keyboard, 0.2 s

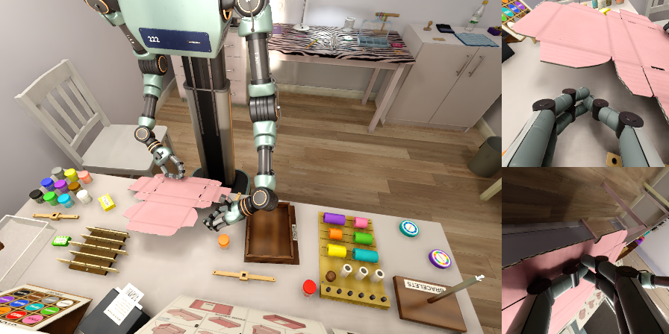R -301 816 682, 66 47 -58, 74 -53 42, 0, tips 0 -5 144, 12 2 146, -12 2 146. L -145 783 440, -83 55 -3, 10 21 97, 0, tips 0 6 145, 12 -3 146, -12 -3 146. Base. Camera 817, 1 74 67, 100 -1 0

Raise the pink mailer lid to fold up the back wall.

R> thumb 0 -6 4 index 0 4 2 middle 0 4 2 L> a16 f3 s5 thumb 0 -5 -3 index 0 4 -2 middle 0 4 -2
